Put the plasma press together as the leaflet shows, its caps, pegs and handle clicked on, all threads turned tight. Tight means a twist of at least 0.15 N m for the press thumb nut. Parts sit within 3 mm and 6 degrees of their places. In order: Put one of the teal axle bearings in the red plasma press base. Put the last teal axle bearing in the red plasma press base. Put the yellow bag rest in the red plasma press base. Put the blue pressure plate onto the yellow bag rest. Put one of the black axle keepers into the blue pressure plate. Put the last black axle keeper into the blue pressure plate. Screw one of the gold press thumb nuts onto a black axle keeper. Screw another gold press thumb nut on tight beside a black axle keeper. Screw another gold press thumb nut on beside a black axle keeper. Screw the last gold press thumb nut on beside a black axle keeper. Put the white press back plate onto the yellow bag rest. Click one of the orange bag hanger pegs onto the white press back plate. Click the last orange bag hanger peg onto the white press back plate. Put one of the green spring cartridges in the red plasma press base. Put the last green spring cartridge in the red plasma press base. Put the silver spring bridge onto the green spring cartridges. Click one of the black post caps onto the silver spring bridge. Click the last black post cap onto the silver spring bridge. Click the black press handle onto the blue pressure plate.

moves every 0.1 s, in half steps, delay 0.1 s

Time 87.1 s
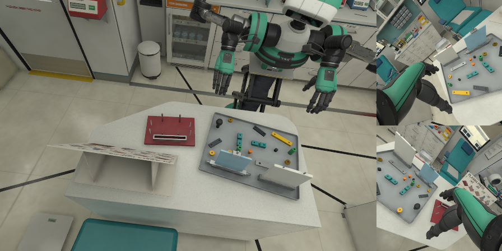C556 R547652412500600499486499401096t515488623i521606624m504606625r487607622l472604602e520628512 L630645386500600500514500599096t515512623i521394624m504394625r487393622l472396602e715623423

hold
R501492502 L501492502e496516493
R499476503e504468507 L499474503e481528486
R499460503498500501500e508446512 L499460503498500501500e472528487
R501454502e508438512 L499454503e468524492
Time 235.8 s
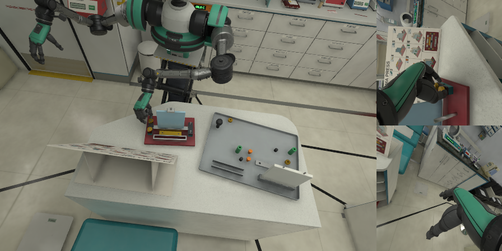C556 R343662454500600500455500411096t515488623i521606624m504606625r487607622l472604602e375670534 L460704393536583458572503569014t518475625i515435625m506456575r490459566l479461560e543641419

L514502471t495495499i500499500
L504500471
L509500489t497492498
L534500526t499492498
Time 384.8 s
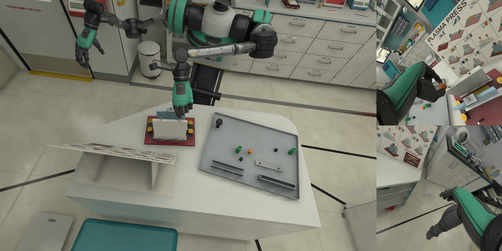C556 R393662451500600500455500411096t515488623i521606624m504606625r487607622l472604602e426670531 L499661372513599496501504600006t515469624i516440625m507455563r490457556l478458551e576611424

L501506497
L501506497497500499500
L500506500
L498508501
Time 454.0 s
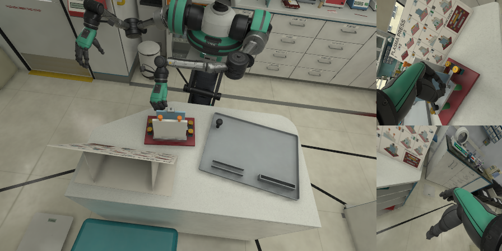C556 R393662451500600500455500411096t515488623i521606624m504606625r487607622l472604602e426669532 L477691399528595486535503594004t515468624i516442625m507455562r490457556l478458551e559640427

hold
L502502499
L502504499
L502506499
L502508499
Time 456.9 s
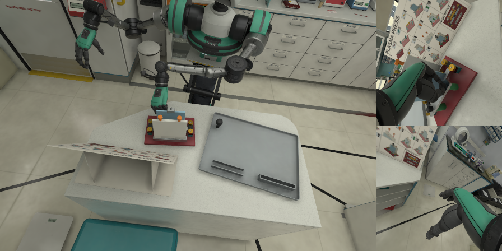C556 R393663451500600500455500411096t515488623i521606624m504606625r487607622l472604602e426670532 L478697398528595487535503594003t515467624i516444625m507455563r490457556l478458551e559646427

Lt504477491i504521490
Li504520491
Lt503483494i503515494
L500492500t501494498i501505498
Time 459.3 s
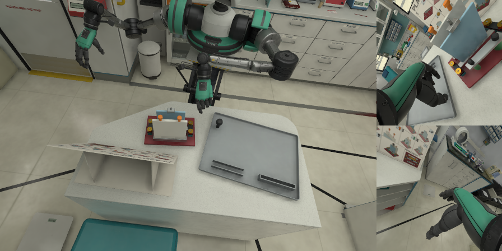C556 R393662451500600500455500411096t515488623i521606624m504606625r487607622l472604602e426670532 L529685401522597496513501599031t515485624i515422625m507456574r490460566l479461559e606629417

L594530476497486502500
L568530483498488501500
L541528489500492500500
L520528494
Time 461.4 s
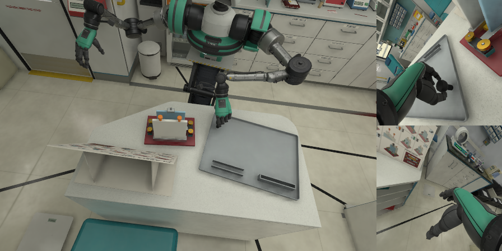C556 R393662451500600500455500411096t515488623i521606624m504606625r487607622l472604602e426669532 L551704395521598496501504600020t515478624i515429625m507456574r490460566l479461559e625638422

Lt500494499i500506499m500500499r500500498l500499499
L501498502t501490498i501509498m500500497r500500497l501500497
L501490502r500500497l501499497
L497478502t501489498i502511498m500500497r500500497e499484498
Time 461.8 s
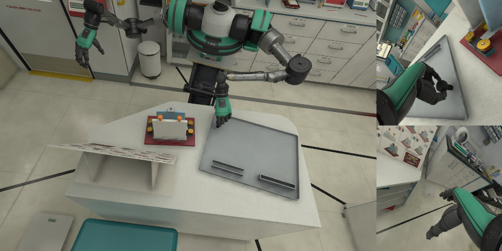C556 R393662451500600500455500411096t515488623i521606624m504606625r487607622l472604602e426669532 L551704395521598496501504600018t515477624i515431625m507456572r490460564l479461558e625638422

L482466505m500500497r500500497l501500498
L462456511m500500497r500500497l500500498
L438444515502498499500m500500497r500500497l500500498
L422436516
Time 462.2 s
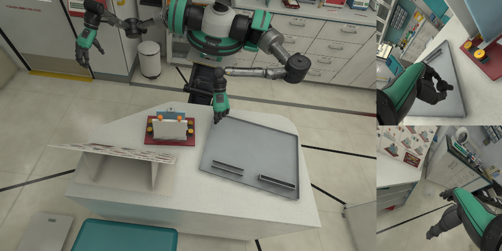C556 R394662451500600500455500411096t515488623i521606624m504606625r487607622l472604602e426670532 L545696397520598496501504600018t515477624i516431626m507456568r490460560l479460555e622635420

L414428512501496497500m500500497r500499497l500499498e411466482
L414424504502494499500e405448491
L415422494502494499500m500500497l500499498e413424503
Re500502500 L418422485500494500500m500499498r499499499e415426513
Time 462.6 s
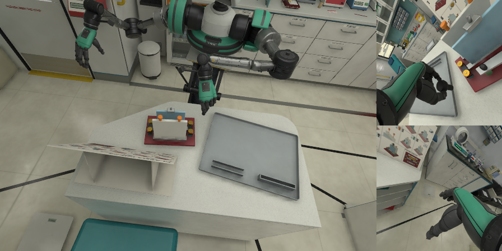C556 R393662451500600500455500411096t515488623i521606624m504606625r487607622l472604602e426669532 L527680399522598499497502600018t515477624i516432626m507456565r491459557l479459552e603627417

L418422478498500501500e423450515
L416426472498506501500e427468517
L414430468499510503500m500499499r500498499l500499499
L416434467498512504500
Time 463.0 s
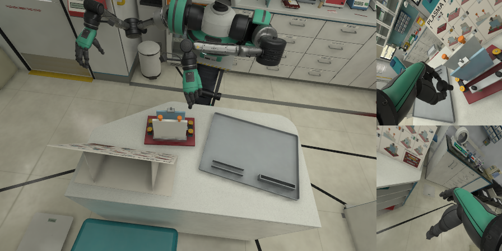C556 R393663451500600500455500411096t515488623i521606624m504606625r487607622l472604602e426669532 L508663394522598498498502600018t515477624i516432626m507455563r490458557l478459552e585615420

L423438467497512502500
L432448471497512502500
L450466478497510502500
L468486485
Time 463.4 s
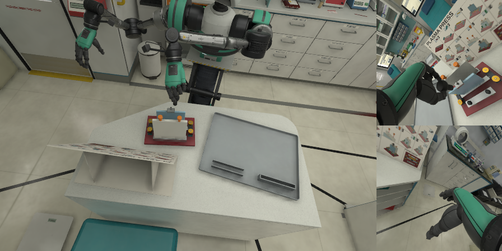C556 R393662451500600500455500411096t515488623i521606624m504606625r487607622l472604602e426670532 L492651387520598496507503600019t515477624i516432626m507455562r490457556l478458551e570612425

L486506490498502501500
L497516495
L502514499
hold
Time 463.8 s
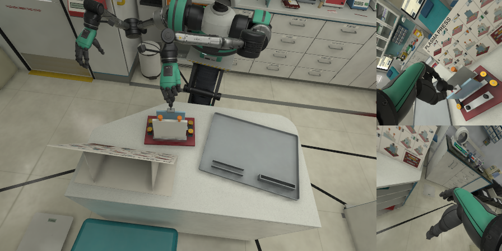C556 R393662451500600500455500411096t515488623i521606624m504606625r487607622l472604602e426670532 L489652385520598495508503600019t515477624i516432626m507455562r490457556l478458551e566613427

hold
L500498500
hold
L502504499502500503500
L504508499503500505500
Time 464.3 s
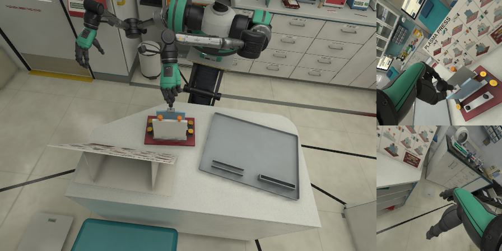C556 R393662451500600500455500411096t515488623i521606624m504606625r487607622l472604602e426670532 L489653386520598495508504600019t515477624i516432626m507455562r490457556l478458551e566613427

L504508499
L503506501
L500508500
L500508500
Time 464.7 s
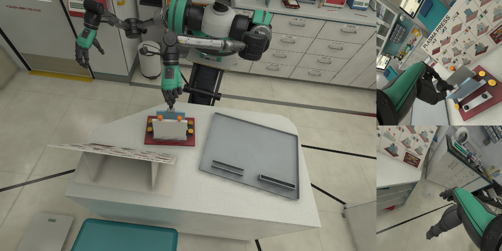C556 R394662451500600500455500411096t515488623i521606624m504606625r487607622l472604602e426670532 L489654385518598496508502600019t515477624i516432626m507455562r490457556l478458551e568614426

L500508500
L500508500
hold
hold
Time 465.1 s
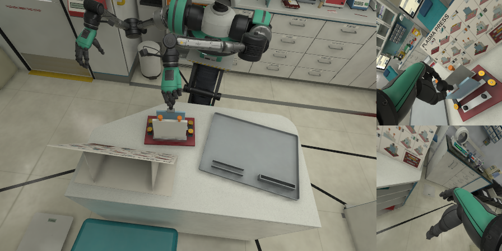C556 R393662451500600500455500411096t515488623i521606624m504606625r487607622l472604602e426670532 L489657385518598496508502600019t515477624i516432626m507455562r490457556l478458551e568615425

hold
L500506500t502484496i501515495
L500512500t502482496i501517495
L500514500t503481495i502518495
L500514500t502479494i503519494
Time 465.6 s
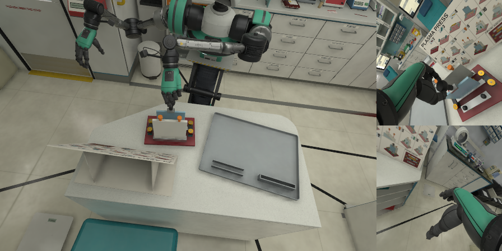C556 R393662451500600500455500411096t515488623i521606624m504606625r487607622l472604602e426670532 L489658385518598496508502600018t516477624i515432625m507455562r490457556l478458551e568616425

L500514500
L501518502t501480495
L502522499
L501526497t502478494i504521494
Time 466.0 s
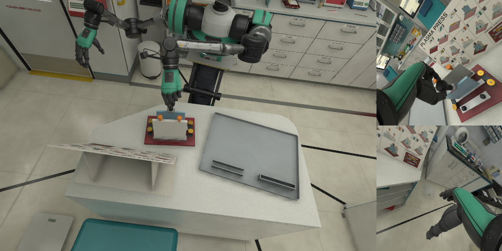C556 R394662451500600500455500411096t515488623i521606624m504606625r487607622l472604602e426670532 L489659386517598496508503600018t516476624i515432625m507455562r490457556l478458551e568617425

Lt502477494i504523493
Lt502476493i504524493
L501516497t502475493i504525492
L501510497
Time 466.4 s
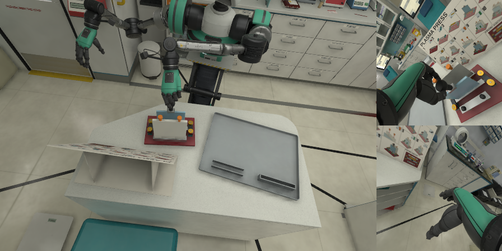C556 R394662452500600500455500411096t515488623i521606624m504606625r487607622l472604602e426670532 L489660386517598495508503600018t515476624i515432625m507455562r490457556l478458551e568617425

L501502497i504524492
L502494499
L502490499
L500484500t501477493i503522493
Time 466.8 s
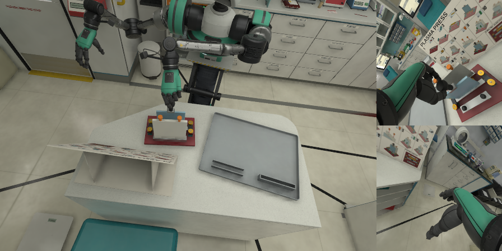C556 R393663451500600500455500411096t515488623i521606624m504606625r487607622l472604602e426670532 L489659385518598496508502600017t516476624i516432625m507455562r490457556l478458551e568617425

Lt501479494i503521494
Lt500480494i502520494
Lt500481495i502518495
L501490502t500483496i502516495
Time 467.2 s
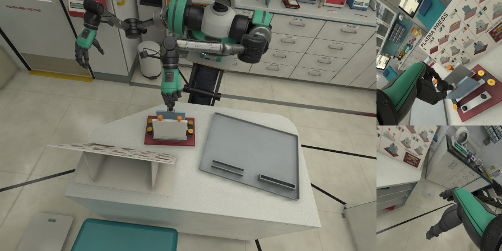C556 R393662451500600500455500411096t515488623i521606624m504606625r487607622l472604602e426670531 L489658385518598496508502600017t516476624i516433626m507455562r490457556l478458551e568617425

L501492502t500486496i502513496
L501498502t500488497i501512497
L501504502t500489497i501511497
L498504501
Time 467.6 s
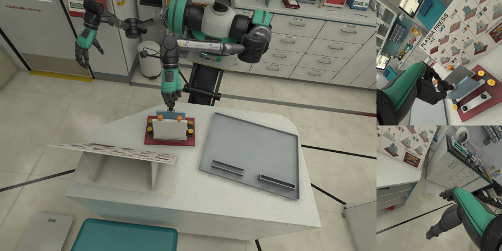C556 R393662451500600500455500411096t515488623i521606624m504606625r487607622l472604602e426670532 L489658385518598496508502600016t516475624i515433625m507455562r490457556l478458551e568617425

L496502501
L496500501t500488497
Lt501486497i502513497
L498500501
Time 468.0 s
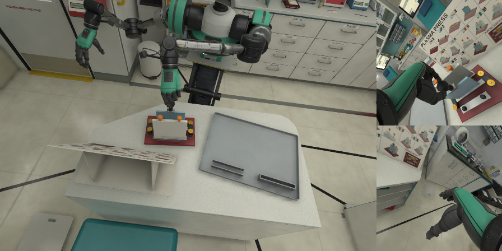C556 R394662451500600500455500411096t515488623i521606624m504606625r487607622l472604602e426670532 L489658385518598496508502600017t515475624i515433625m507455562r490457556l478458551e567617425

Lt501485496i502514496
Lt501486497
Lt501487497i502513496
L500500500i501512497
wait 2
Lt500493499i501506499
Lt501500500i501500500
L500498500t500501500i500499500
Lt500502500i500499500
Lt500502500i500498500
L501498502t500502500i500498500
L501488502t500505500i500494500m500501504r500502503l500501503
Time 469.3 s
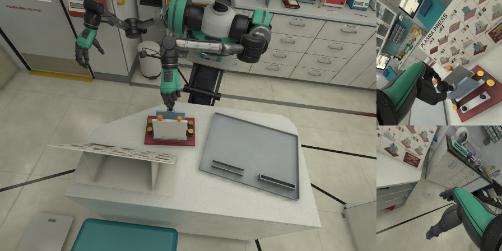C556 R393662451500600500455500411096t515488623i521606624m504606625r487607622l472604602e426670532 L488658385518598496508502600021t515479625i515430626m507455562r490457556l478458551e567617425

L503478501t500504500m500501506r500503504
L506468501i500496500m500500506r500502506l501502506
L511462505m499500506l500501503
L529474514m499501505l500500503
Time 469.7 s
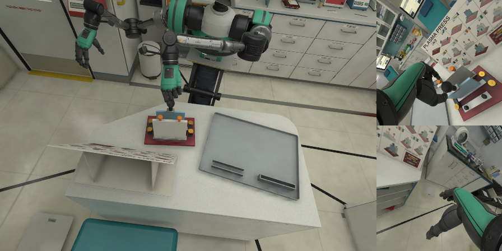C556 R393662451500600500455500411096t515488623i521606624m504606625r487607622l472604602e426670532 L489653386518598496508502600027t515482624i515425626m507455569r490460561l478460556e567615426

L550490524m500501504r500500502l500500502e554486483
L567498532m500500502r500500502e569486481
L576500538m500500502r500500502
L578500542m500500501r500500502l501500501
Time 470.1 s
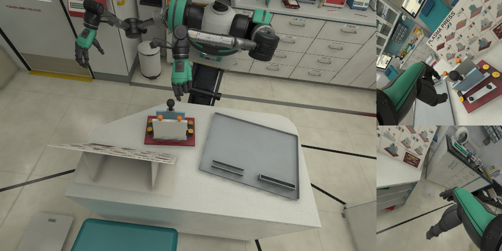C556 R393662451500600500455500411096t515488623i521606624m504606625r487607622l472604602e426669532 L501651391517598496508503600027t515483624i515424626m506456573r490460564l478460558e578612423

L577502540e575478498
L572502536e571470506
L564500532l500501501e560476508
L547498524e544480509
